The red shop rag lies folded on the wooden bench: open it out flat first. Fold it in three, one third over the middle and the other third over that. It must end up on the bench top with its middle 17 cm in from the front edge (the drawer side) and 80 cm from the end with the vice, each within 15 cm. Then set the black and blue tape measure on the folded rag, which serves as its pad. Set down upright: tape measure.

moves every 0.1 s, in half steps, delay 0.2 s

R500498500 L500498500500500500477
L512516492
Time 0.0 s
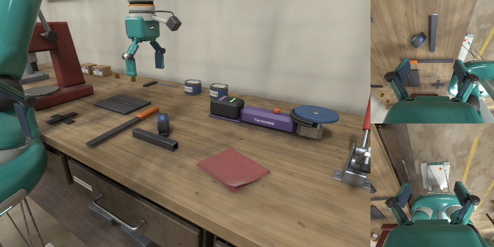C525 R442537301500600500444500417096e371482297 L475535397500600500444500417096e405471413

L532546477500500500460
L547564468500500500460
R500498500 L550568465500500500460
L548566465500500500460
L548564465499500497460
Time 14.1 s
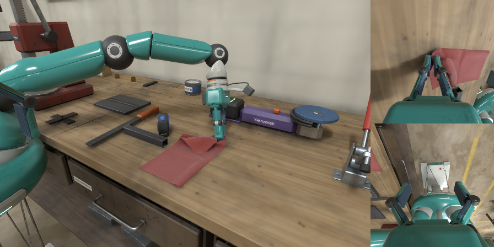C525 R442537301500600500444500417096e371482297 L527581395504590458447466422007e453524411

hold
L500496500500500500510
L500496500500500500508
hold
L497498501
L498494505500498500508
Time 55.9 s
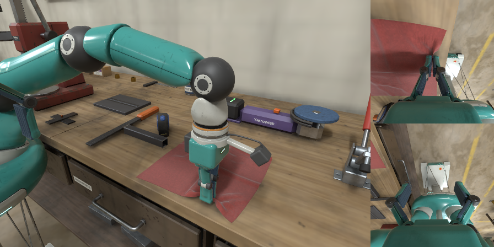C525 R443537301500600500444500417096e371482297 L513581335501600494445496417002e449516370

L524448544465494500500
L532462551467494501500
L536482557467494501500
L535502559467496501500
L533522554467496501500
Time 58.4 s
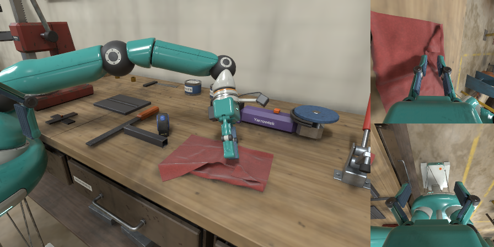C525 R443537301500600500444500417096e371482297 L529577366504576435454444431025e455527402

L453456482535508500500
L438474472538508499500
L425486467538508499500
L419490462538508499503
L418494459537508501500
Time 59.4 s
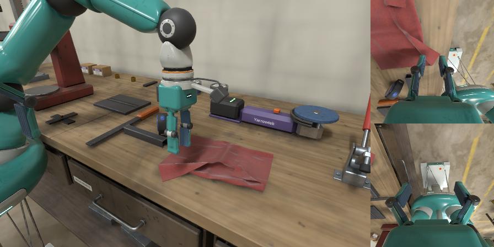C525 R442537301500600500444500417096e371482297 L495565353500600494443495418032e435489391

hold
hold
L487534499501488498500
L479570497503476499500
L480582500503478499500
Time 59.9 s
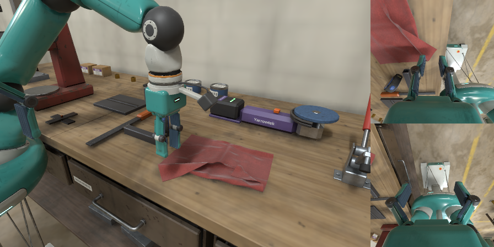C525 R442537301500600500444500417096e371482297 L491565351500600500442500418032e433487388

L487576501503486499500
L491550500
L497520501500498500490
L502504505
L502502510500500500480
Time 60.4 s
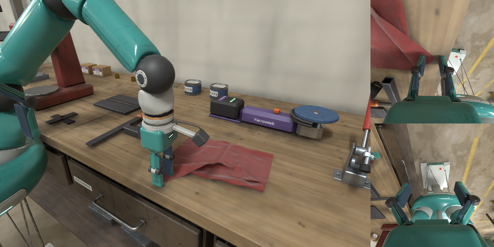C525 R443537301500600500444500417096e371482297 L488584351501600503454503411032e436491387

L503502512
L505502513500500500474
L504504511
L503502508
hold
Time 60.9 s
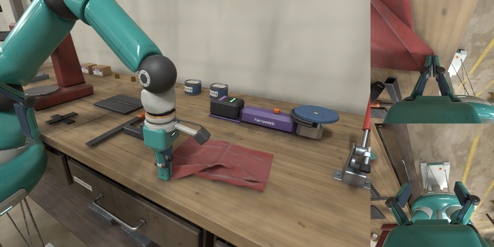C525 R442537301500600500444500417096e371482297 L489584353501600503455503411002e436491388

L500502504
hold
hold
L502480510491486500500
L504458521484472502500
L506446531481468503500
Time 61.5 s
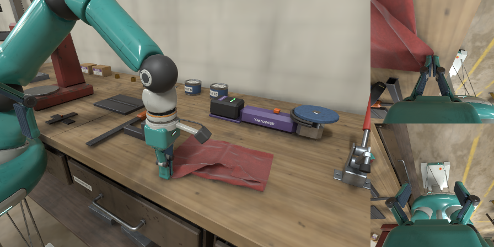C525 R442537301500600500444500417096e371482297 L489584354501600503455503411002e437491389

L506446540481470503500
L509454550481470503500
L512464558481468503500
L513484565481468503500
L514504567482468501500
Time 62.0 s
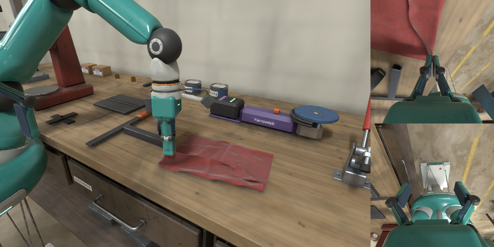C525 R442537301500600500444500417096e371482297 L491572364501599486482487403002e431485400

L513522560482468501500
L509532550482468501500
L507540543484470502500
L505542537486474502500
L503528523491484500500
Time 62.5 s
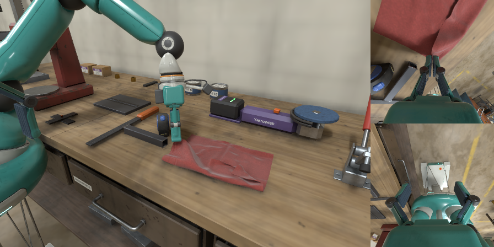C525 R442537301500600500444500417096e371482297 L495575380506595470512469406002e429485411

hold
hold
hold
hold
L500498500500500500513
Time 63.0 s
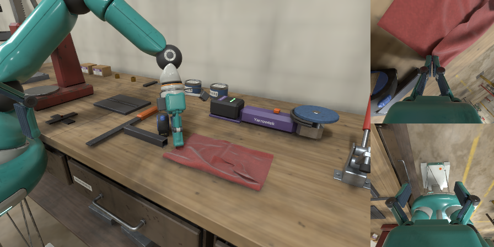C525 R442537301500600500444500417096e371482297 L495581385510593464524463410002e430488414

hold
hold
hold
L500492504500500500509
L505468518501504498500
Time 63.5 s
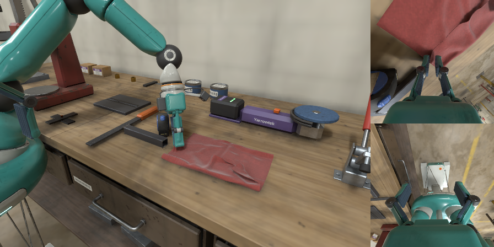C525 R442537301500600500444500417096e371482297 L496581385510593464524463410015e430488414

L511444529505510498509
L512438516511518496500
L516444494516528494503
L532462468519532491500
L549482449519532491500
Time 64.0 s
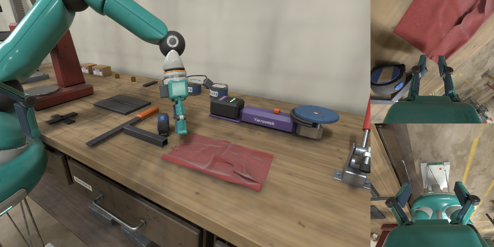C525 R442537301500600500444500417096e371482297 L498572389509594467516466407029e428486414

L561496437518530493500
L567502433518530493503
L568502431517532490500
L567502433517530490500
L557500444515524491500
